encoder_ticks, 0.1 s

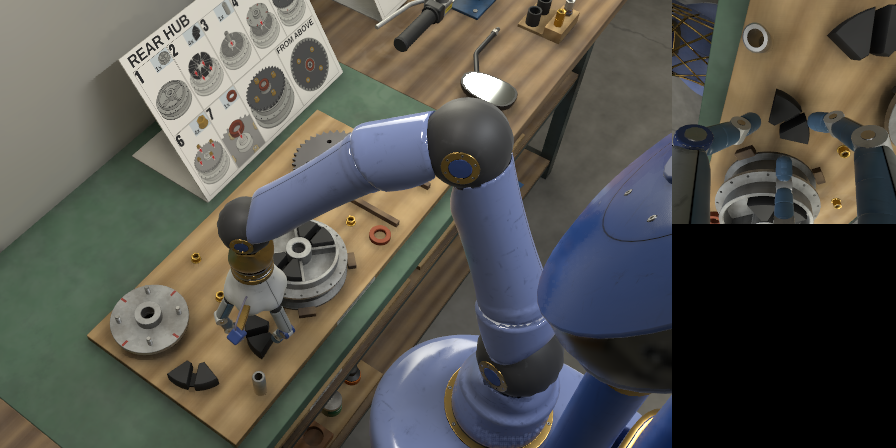R joints 10 18 34 120 -14 46 37, 415 129 68, 0 -1 -100, 100 -6 0, 53, tips 0 -34 147, 30 18 147, -29 17 146. Torso joints 467. Camera -63 538 1157, 37 -46 -80, -77 -63 0
2162,2254,2440,3410,1884,2576,2465,53,0,-34,147,30,18,147,-29,17,146,467

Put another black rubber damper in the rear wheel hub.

2154,2270,2431,3418,1870,2555,2476,55,0,-36,147,31,18,147,-30,18,146,467
